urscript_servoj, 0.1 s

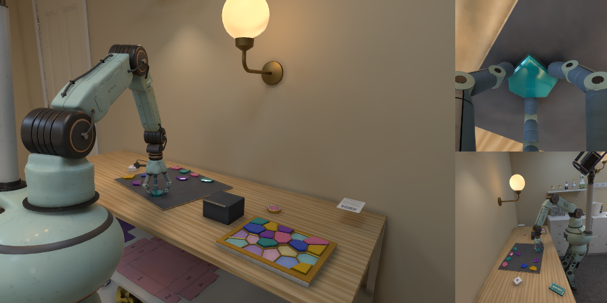R joints -25 49 99 -3 28 31, 462 218 24, 0 0 -100, 100 -6 0, 47, tips 0 -31 146, 27 15 146, -28 16 146. Torso joints 321. Base. Camera -320 -722 493, 79 57 -23, 59 -81 2
servoj([-0.4309, 0.8613, 1.7326, -0.0591, 0.4830, 0.5408])
rq_move(170)
set_thumb([0.000, -0.031, 0.146])
set_index([0.027, 0.015, 0.146])
set_middle([-0.028, 0.016, 0.146])
set_torso([0.321])
set_base([0.000, 0.000, 0.0000])

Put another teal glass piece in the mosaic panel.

servoj([-0.4315, 0.8385, 1.7410, -0.0573, 0.4969, 0.5393])
rq_move(197)
set_thumb([0.000, -0.023, 0.144])
set_index([0.017, 0.009, 0.142])
set_middle([-0.018, 0.010, 0.142])
